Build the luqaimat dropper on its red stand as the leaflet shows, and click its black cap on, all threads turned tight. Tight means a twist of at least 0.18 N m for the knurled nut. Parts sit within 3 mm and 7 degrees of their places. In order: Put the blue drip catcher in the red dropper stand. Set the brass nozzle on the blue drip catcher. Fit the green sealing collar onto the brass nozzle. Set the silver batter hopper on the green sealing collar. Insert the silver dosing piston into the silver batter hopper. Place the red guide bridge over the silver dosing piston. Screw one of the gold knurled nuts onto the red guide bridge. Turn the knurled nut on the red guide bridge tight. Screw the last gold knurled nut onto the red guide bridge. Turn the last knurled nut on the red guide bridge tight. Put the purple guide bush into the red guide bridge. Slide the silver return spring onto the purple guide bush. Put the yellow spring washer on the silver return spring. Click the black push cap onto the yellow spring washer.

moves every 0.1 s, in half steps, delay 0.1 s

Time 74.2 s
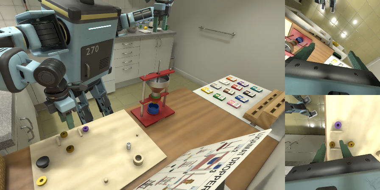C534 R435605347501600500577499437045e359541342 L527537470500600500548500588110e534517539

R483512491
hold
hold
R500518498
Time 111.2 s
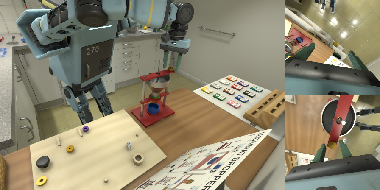C534 R537561401501600500410501544045e462507381 L528537470500600500548500588110e534517539

R482444499500480500500
R464456498500472500500
R442482497500468500500
R421510498500466500500
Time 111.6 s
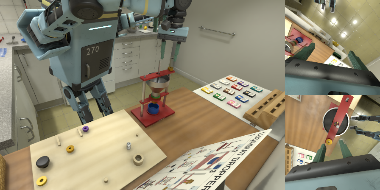C534 R531550401501600500404501528045e458502379 L528537470500600500548500588110e534517539

R407530498500466500500
R401536499502466500500
R401540499502466502500e434498441
R399542498500466502500
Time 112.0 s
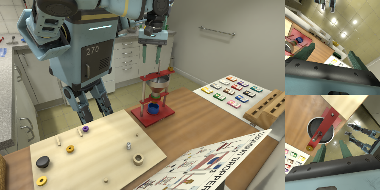C534 R511557400501600500400501502045e444499364 L527537470500600500548500588110e534517539

R399542498500466502500
R399542496500466500500
R401544488500466500500
R404546481502464502500
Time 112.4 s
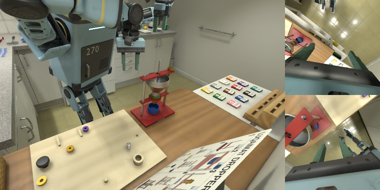C534 R489566398501600499403501477045e430501353 L528537470500600500548500588110e534517539

R409546472502462502500
R417546461500462500500
R425548450500462500500e416540465
R433548439500462502500
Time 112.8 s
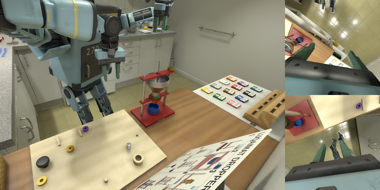C534 R472575392501600500411501454045e413509342 L528537470500600500548500588110e534517539

R442546428500464502500
R452546420498464500500
R459546413498464500500
R466544408500464500500
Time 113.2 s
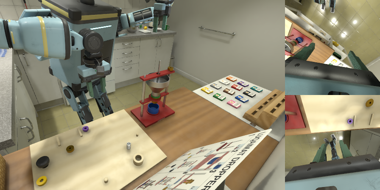C534 R460586376501600500428501431045e393521336 L528537470500600500548500588110e535517539

R471542404500466500500
R472542405498466500500
R472542405498466500500
R472542405498466500500
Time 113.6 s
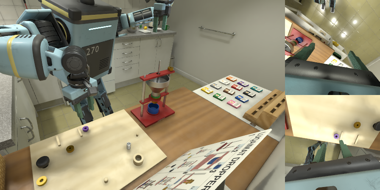C534 R452597353501600500451501413045e378532336 L527537470500600500548500588110e535517539

R474540407498468500500
R475538413498470500500
R479532428498476500500
R484522447500486500500
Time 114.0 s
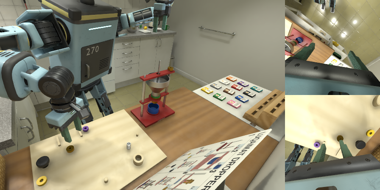C534 R447604335501600500470501405045e370537338 L527537470500600500548500588110e534517539

R492512472500494500500
hold
hold
hold
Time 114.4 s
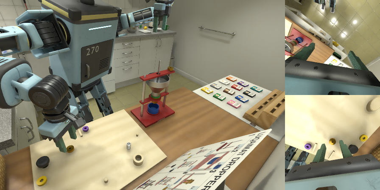C534 R445607328501600500476501403045e369538338 L528537470500600500548500588110e535517539

hold
R498516500
R496532501
R496538501
R498532502
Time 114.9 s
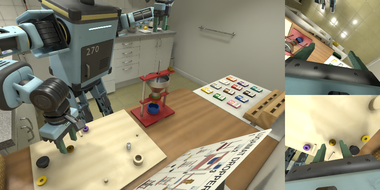C534 R445610328501600500476500403045e369539338 L527537470500600500548500588110e535517539

R498520502
R500508500
R500502500
hold
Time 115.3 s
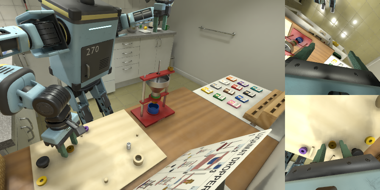C534 R445616328501600500476500403045e370539338 L528537470500600500548500588110e535517539

R500500500500502502474
hold
R500500500500500500500
hold
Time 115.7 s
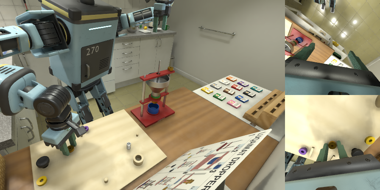C534 R445616328500600500476500403025e370539338 L528537470500600500548500588110e534517539

hold
hold
R500500500500500500492
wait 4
R504474503500494500500
R509446506500486500500
R525434520500478500500
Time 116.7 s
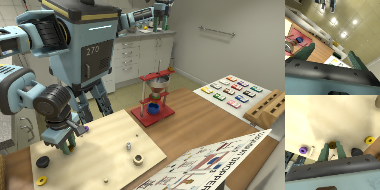C534 R445614328500600500477500403025e370539338 L528537470500600500548500588110e535517539

R543434533500472500500
R558438544500468500500
R565440549500466500500
R569442553500466500500
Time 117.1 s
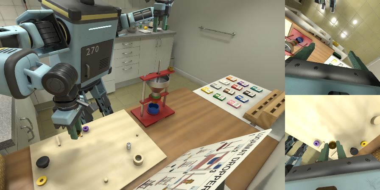C534 R453599335501600500497500400025e375535336 L527537470500600500548500588110e534517539

R569440553500468500500
R567440553500468500500e571456499
R569440553500466500500e574456504
R569442551500466500500e578460508
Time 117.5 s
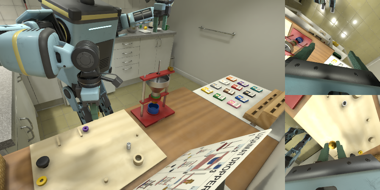C534 R468586347501600499523499403025e391528335 L527537470500600500548500588110e534517539

R567444551502466500500
R569440551500468500500
R569440553500468500500
R567440553500468500500
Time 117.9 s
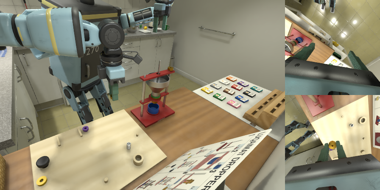C534 R481575357500600500544500410025e408519338 L528537470500600500548500588110e534517539

R567442551500468500500
R569444551500470498500e573462538
R569448551500472498500e572466542
R560460546500470500500
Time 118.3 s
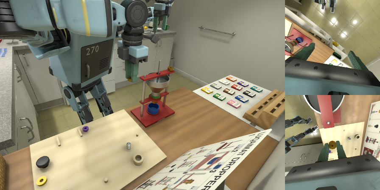C534 R497560371500600500567500425025e424512345 L528537470500600500548500588110e534517539

R549476538500470500500
R530500525500476500500
R515512510500484498500
R506510503500490498500
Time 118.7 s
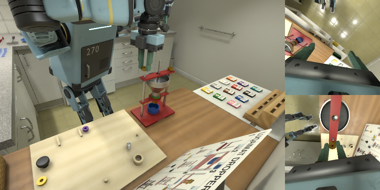C534 R507554379500600500580500440025e435509352 L528537470500600500548500588110e535517539

hold
R500500500
hold
hold
R498506498
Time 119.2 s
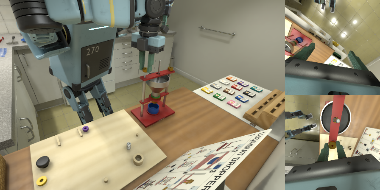C534 R508556380501600500583499445025e436510352 L527537470500600500548500588110e535517539

R498510498500500502500
R500512500
R500510500
R500512500
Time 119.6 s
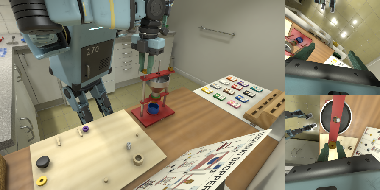C534 R508558380500600500583500445025e436511352 L527537470500600500548500588110e535517539

R500512500
R500510500
R500510500502500500504
R500508500
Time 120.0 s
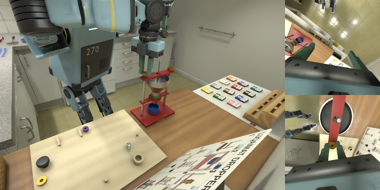C534 R508560379500600499583500445024e436512351 L527537470500600500548500588110e535517539

R500506500
hold
hold
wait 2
R500504502500546500500
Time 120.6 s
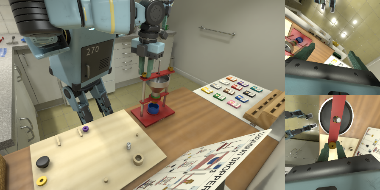C534 R508561379500600500583500445024e436513351 L527537470500600500548500588110e535517539

R500504502500592500500e499484506
R500504502500610500500
R500504502498612500500
R500504502500612502500
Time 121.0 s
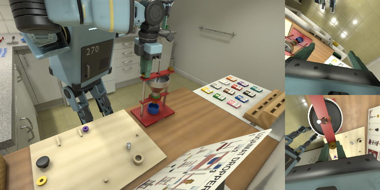C534 R508561379500600500543500410024e436510351 L527537470500600500548500588110e534517539

R500504502500610502500e498478510
R500504502500610502500
R500504502500612500500
R500504502500612500500
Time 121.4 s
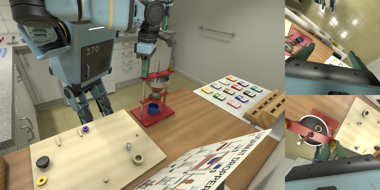C534 R508561379500600500462500407024e435506353 L527537470500600500548500588110e535517539

R500504502500612502500
R500504502500612502500e500476514
R500504502500612502500
R500504502500610502500
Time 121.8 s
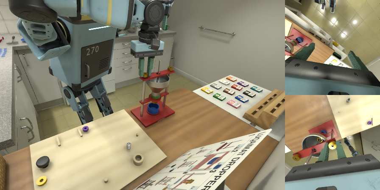C534 R508561379500600500406500466024e435502355 L527537470500600500548500588110e534517539

R500504502500610502500
R500504502500610502500e501474516
R500504502500604502500
R500504502500576502500
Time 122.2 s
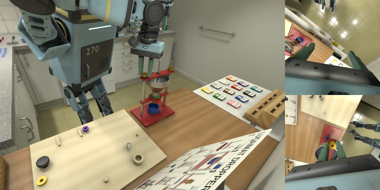C534 R508561379500600500411500546024e434497358 L527537470500600500548500588110e534517539

R500504502500544502500
R500504502500520500500
hold
hold
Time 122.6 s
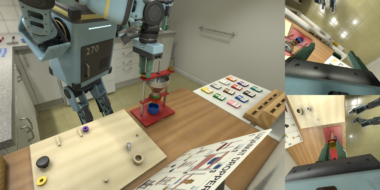C534 R508561379500600500436500577024e434494360 L527537470500600500548500588110e534517539

R500500500500500500500
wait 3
R500502502500454500510
R500502502500408500500
R500502502502392500500
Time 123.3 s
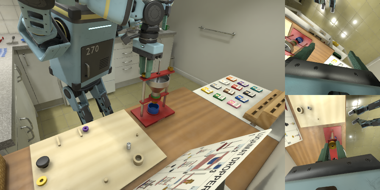C534 R508561379500600500427500568024e434495359 L527537470500600500548500588110e534517539

R500500500500392500500
R500500500500394500500
R500500500500392500500e502518490
R502500500500392500500
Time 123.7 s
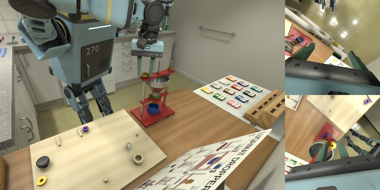C534 R508561379500600500400500494034e435501356 L527537470500600500548500588110e534517539

R502498500502394500500
R500502500502394500500
R500500498500392498500
R500500500500392500500e503514494
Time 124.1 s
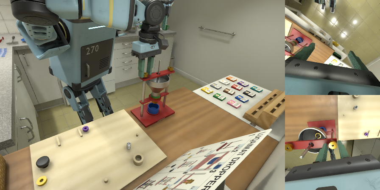C534 R508561379500600500436500423034e435505354 L528537470500600500548500588110e534516539

R500500500500392500500
R500500500502392500500
R500500500502394500500
R500502500500394500500e501510496
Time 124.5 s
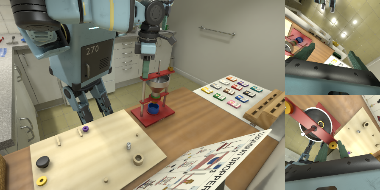C534 R508561379500600500512500401034e436509352 L528537470500600500548500588110e534517539

R500500500500392500500
R500500500500392500500
R500502500502394500500
R500500500502394500500
